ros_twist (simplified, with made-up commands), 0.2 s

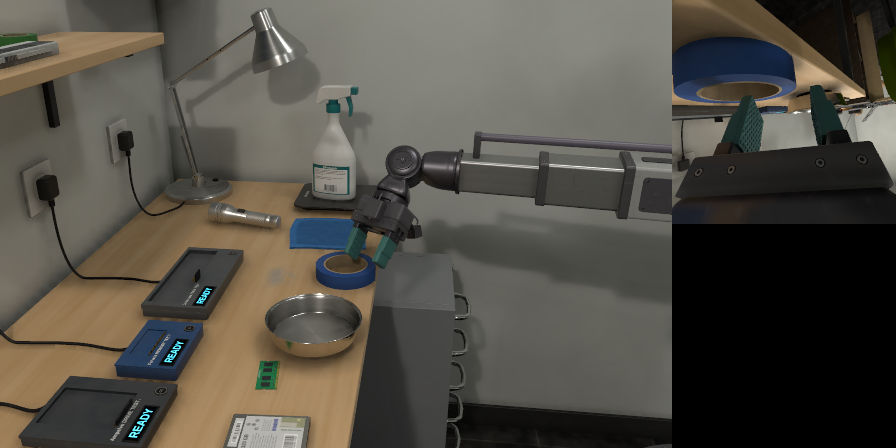R 721 -156 52, 47 48 -74, -72 70 0, 52. Base. Camera 895 901 553, -10 -92 -38, -99 11 0

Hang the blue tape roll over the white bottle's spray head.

twist: {linear: {x: 0.006, y: 0.014, z: -0.055}, angular: {x: -0.35, y: 0.35, z: 0.00}}
gripper: {position: 0.052}
cmd_vel: {linear: {x: 0.000, y: 0.000}, angular: {z: 0.00}}
